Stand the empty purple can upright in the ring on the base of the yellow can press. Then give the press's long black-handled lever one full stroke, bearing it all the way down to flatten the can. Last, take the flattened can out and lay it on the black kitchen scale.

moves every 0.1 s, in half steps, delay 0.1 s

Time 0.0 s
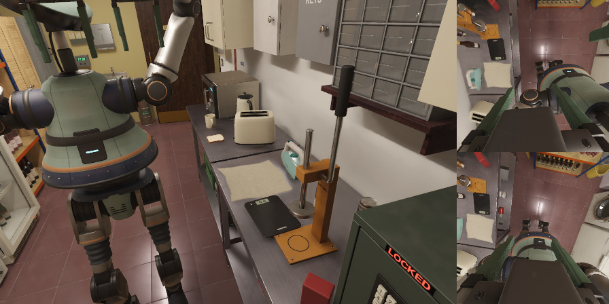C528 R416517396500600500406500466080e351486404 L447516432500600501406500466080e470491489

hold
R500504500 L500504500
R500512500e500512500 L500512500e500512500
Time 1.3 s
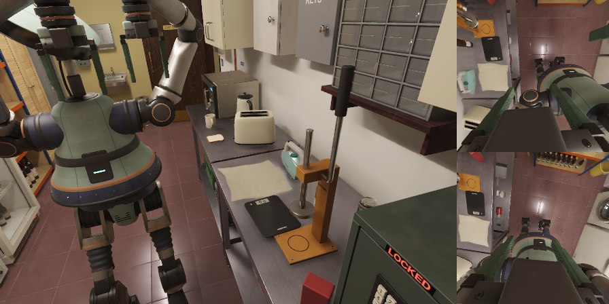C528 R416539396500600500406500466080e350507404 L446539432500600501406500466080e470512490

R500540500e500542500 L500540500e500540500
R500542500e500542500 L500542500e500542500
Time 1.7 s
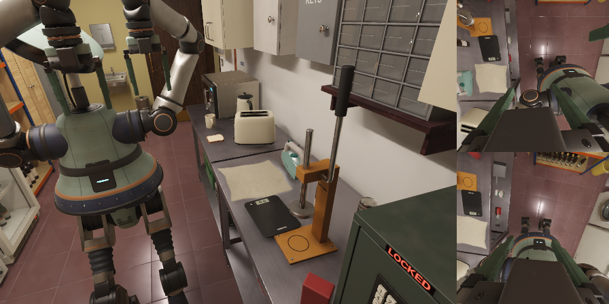C528 R416548396500600500406500466080e350516404 L446548432500600501406500466080e470521490

R500540500e500542500 L500540500e500540500
R500536500e501542501 L500536500e499540499
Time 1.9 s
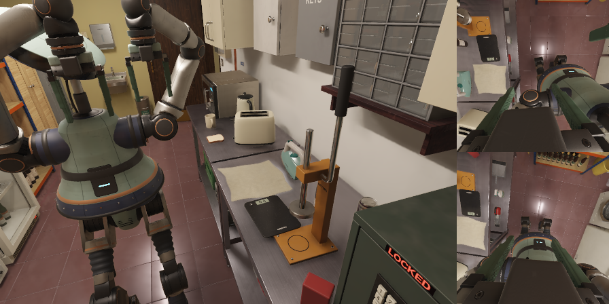C528 R416553396500600500406500466080e350521404 L446552432500600501406500466080e470526490

R500528500e507542504 L500528500e496536496
R500514500e506526503 L500514500e496522496
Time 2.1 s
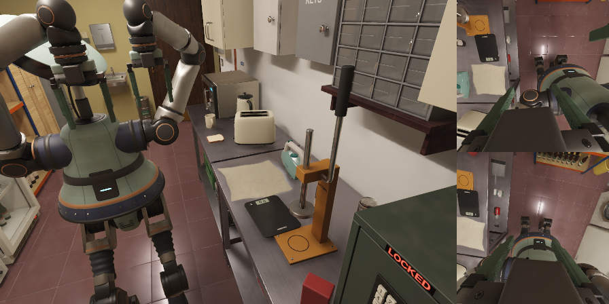C528 R416556396500600500406500466080e351525404 L447556432500600501406500466080e470530489

L500504500
hold
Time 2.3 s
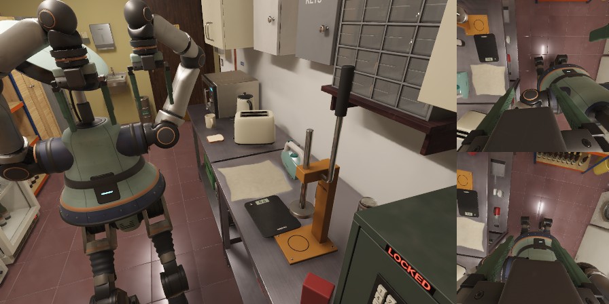C528 R416556396500600500406500466080e351526404 L447556432500600501406500466080e470531489

hold
R500502500
hold
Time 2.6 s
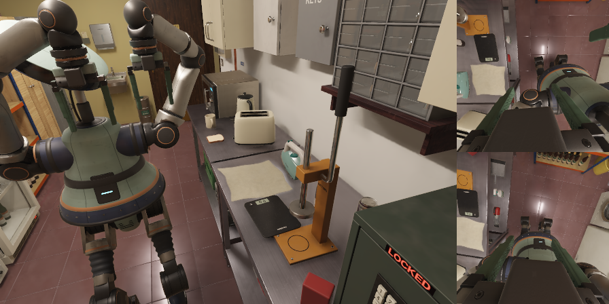C528 R416556396500600500406500466080e351526404 L447556432500600501406500466080e470531489

L503510497496500501500
L509526492487498504500e537524509
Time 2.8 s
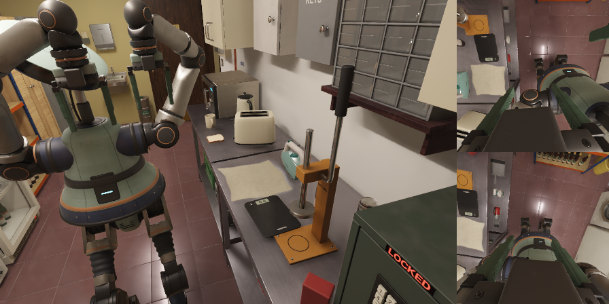C528 R416556396500600500406500466080e351526404 L447557432500600500406500466080e471531490

L527544485480494506500e559544517
L552560479475488503500e562560531
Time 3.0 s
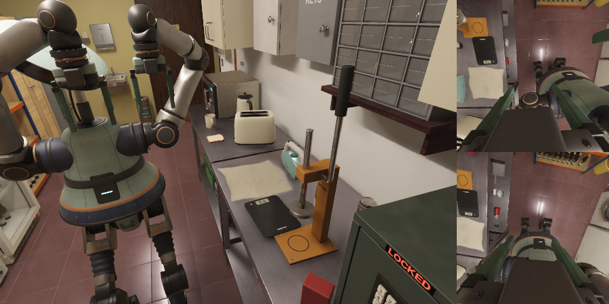C528 R416556396500600500406500466080e351526404 L449561430498600492407496464080e477536491

L572564479475480497500e552562541
L588558483479476490500e545560534
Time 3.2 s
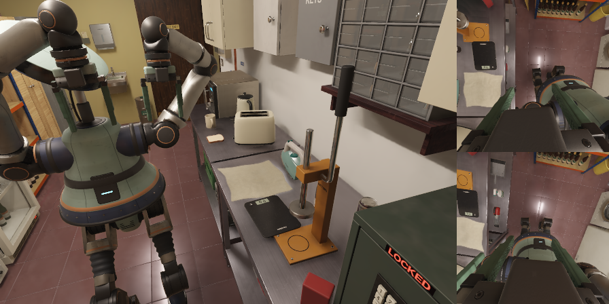C528 R416556396500600500406500466080e351526404 L457569428500598483409492458080e483543496

L598550485484472484500
L606546488490470482500
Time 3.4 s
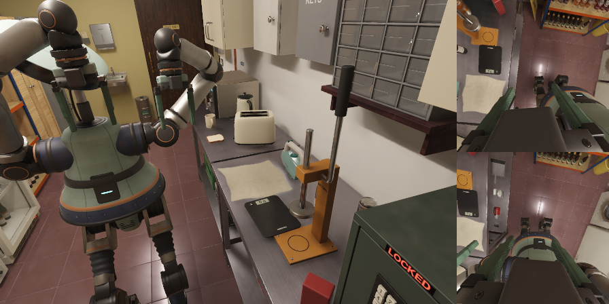C528 R416557396500600500406500466080e351526404 L467574426507597477414494450080e487549498

L609542490492468480500
L608540492492468480500e510534524
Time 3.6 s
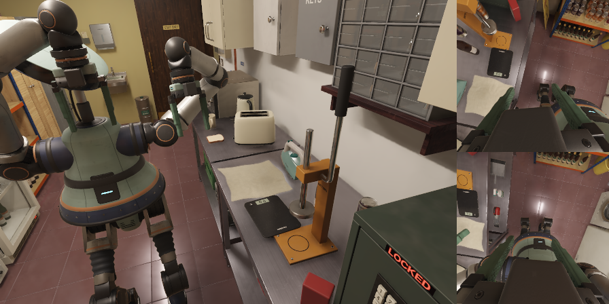C528 R416557396500600500406500466080e351526404 L479579425516596476420498440080e491555499

L607538495492468480500e496524530
L609538499492466480500e506532523
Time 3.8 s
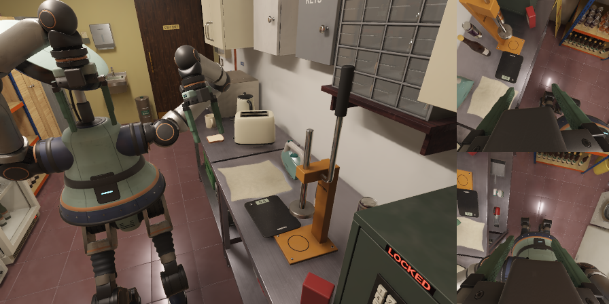C528 R416556396500600500406500466080e351526404 L490584425526593475427502431080e491558502

L610538500490468479500e518544513
L609540502490468479500e518546510
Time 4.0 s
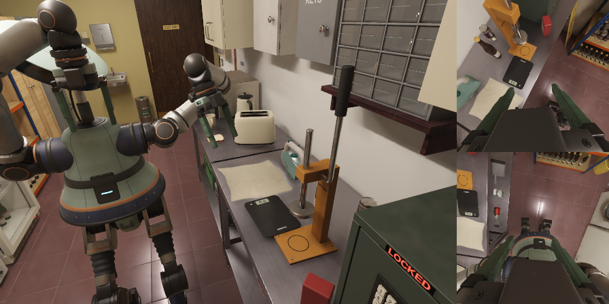C528 R416556396500600500406500466080e351526404 L502588425535590475436504423080e493563504

L609540505489468480500e511540511
L607538506489468480500e501528516
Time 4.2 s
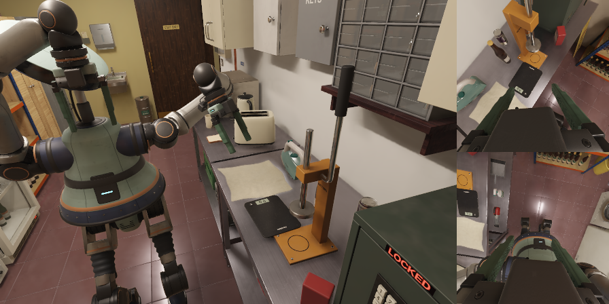C528 R416557396500600500406500466080e351526404 L513593425544587477446505416080e495567505

L610538506489468480500e497516514
L609540507490468479500
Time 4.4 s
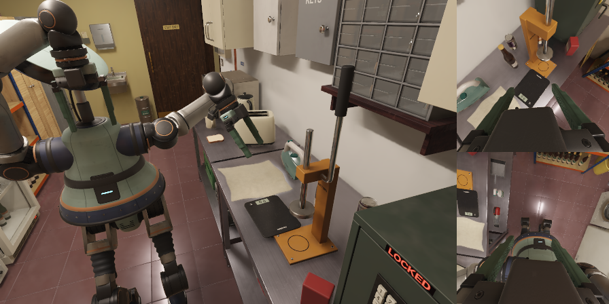C528 R416557396500600500406500466080e351526404 L525597426553582479456505410080e495570506

L609540507490466479476
L606540507492466480500
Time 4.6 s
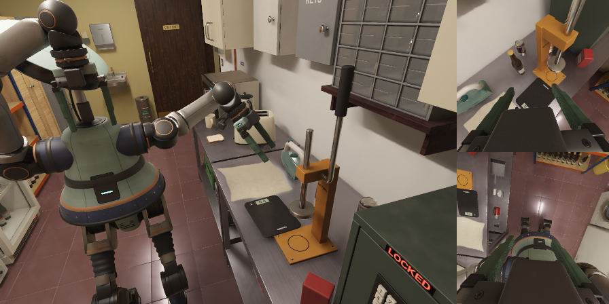C528 R416557396500600500406500466080e351526404 L536602426561577483467505406077e495570507

L606540507493468482500
L607542509492468480500
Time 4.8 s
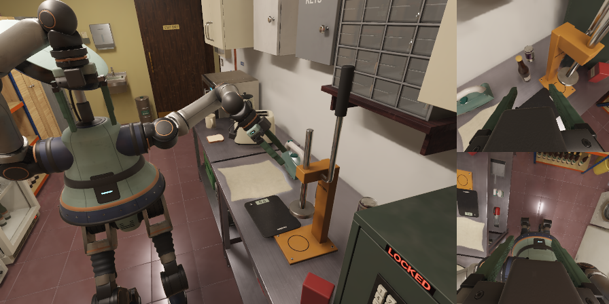C528 R416557396500600500406500466080e351526404 L547606427568572488479504402059e497570504

L602540509493468482500
L593536509493470484500
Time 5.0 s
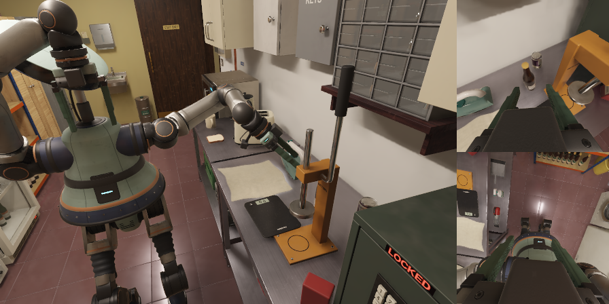C528 R416557396500600500406500466080e351526404 L558611428574567494490503401056e499572501

L572528507496476487500
L545516506497484492500
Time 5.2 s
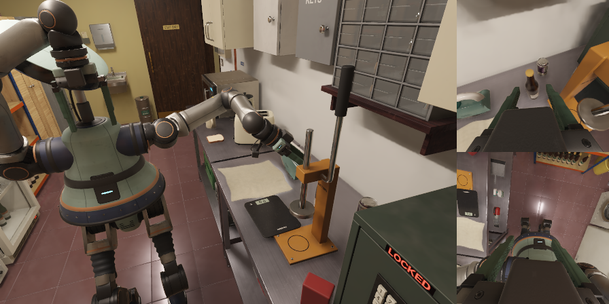C528 R416557396500600500406500466080e351526404 L566614428577564500499501400056e502575498

L525506506497490494500
hold
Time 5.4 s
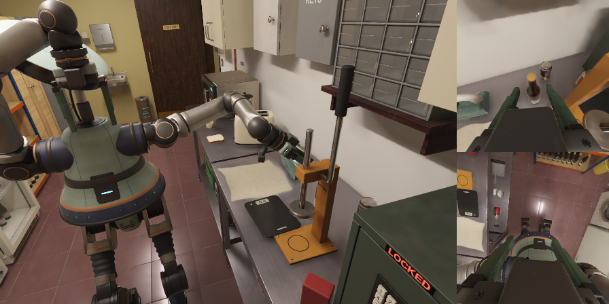C528 R416557396500600500406500466080e351526404 L569615429578562502503500400056e503576496

hold
hold
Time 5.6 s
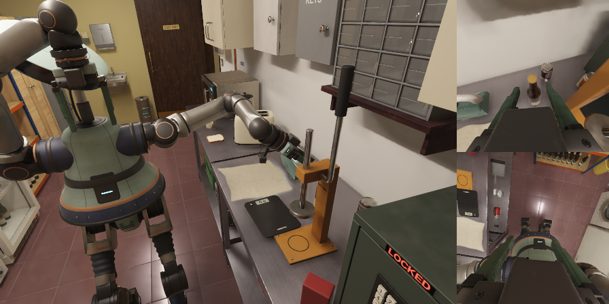C528 R416557396500600500406500466080e351526404 L569615429579562502503500400056e503576496

hold
L517518500
L535536502
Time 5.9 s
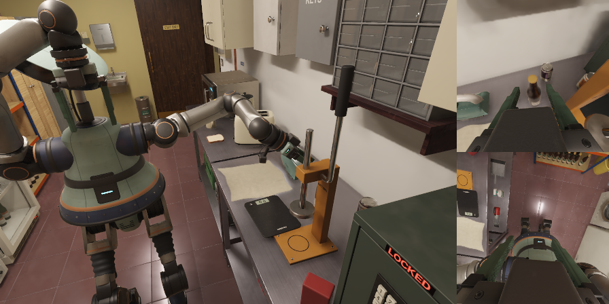C528 R416557396500600500406500466080e351526404 L571616429579562502503500400056e503577496

L542546500
L542542500500500500492
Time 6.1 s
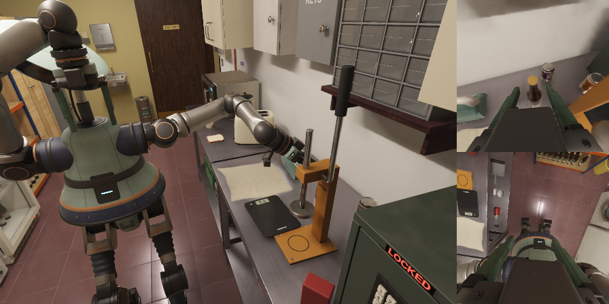C528 R416557396500600500406500466080e351526404 L575621429579562503503500400056e504578495

L537538500
L528528500
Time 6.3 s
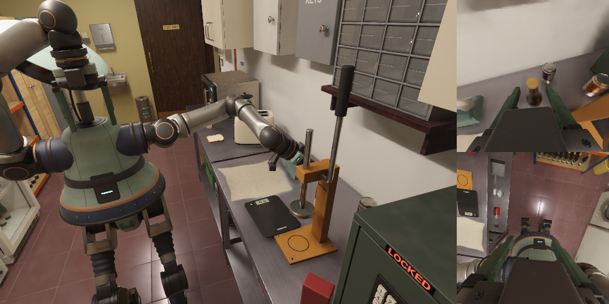C528 R416557396500600500406500466080e351526404 L579625429579562503503500400048e505580493

L517516500500500500492
hold
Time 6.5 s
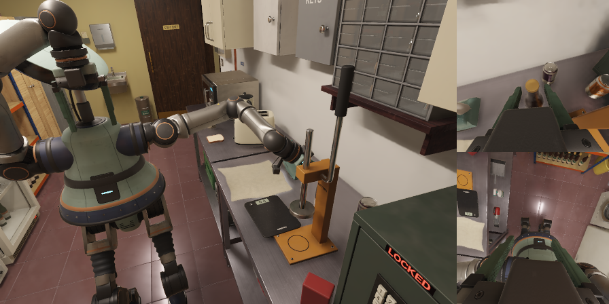C528 R416557396500600500406500466080e351526404 L581627429579562503504500400040e506582493

L500500500500502500492
hold
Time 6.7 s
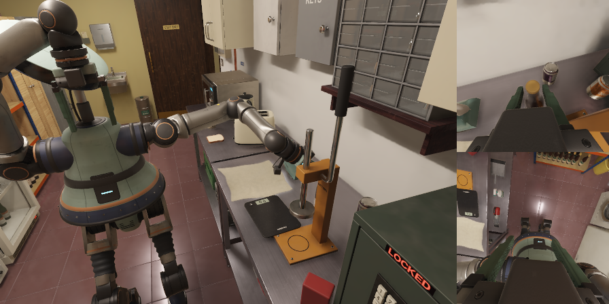C528 R416557396500600500406500466080e351526404 L581627429579562502503500400032e506581493

L499500499500500500492
hold
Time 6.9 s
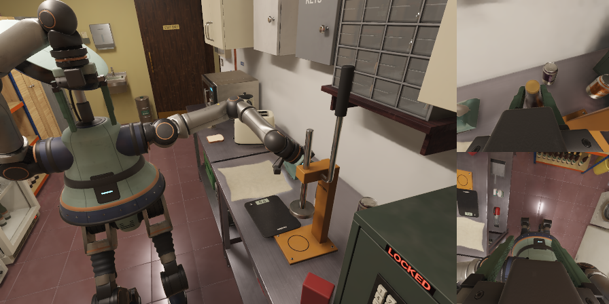C528 R416557396500600500406500466080e351526404 L581627429579562502503500400027e506581493

L500500500500500500492
hold
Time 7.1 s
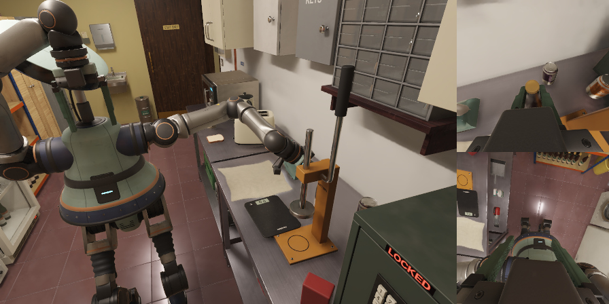C528 R416557396500600500406500466080e351526404 L581627429579562502503500400027e506581493

hold
L499492513
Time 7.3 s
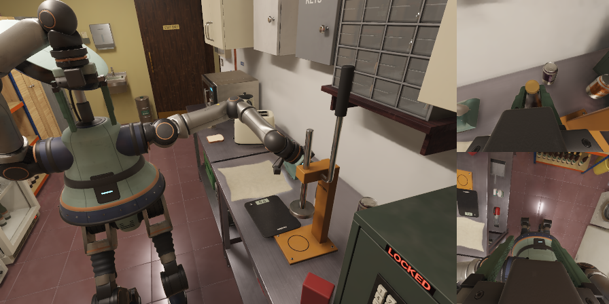C528 R416557396500600500406500466080e351526404 L581627429579562502503500400027e506581493

L496484527
L494484540e480468528
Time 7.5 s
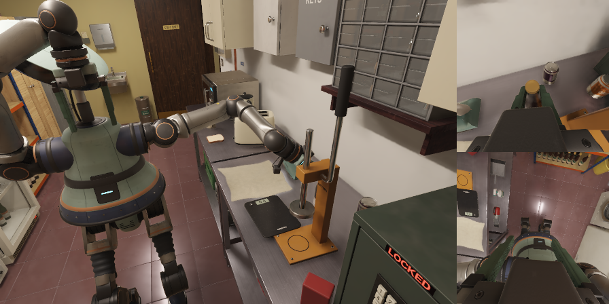C528 R416557396500600500406500466080e351526404 L581627432578562502503500400027e504578495

L493490544e476466532
L493502533
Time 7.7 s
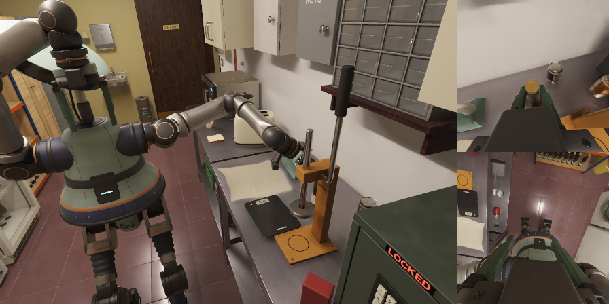C528 R416557396500600500406500466080e351526404 L580626437578562502503500400027e502575498

L496510516500500500540
L497510506500498500540
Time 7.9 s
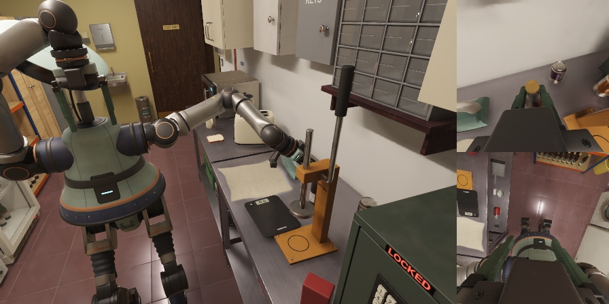C528 R416557396500600500406500466080e351526404 L580627438578562502503500400030e501573499

L497504503500498500540
L500504500500500500540
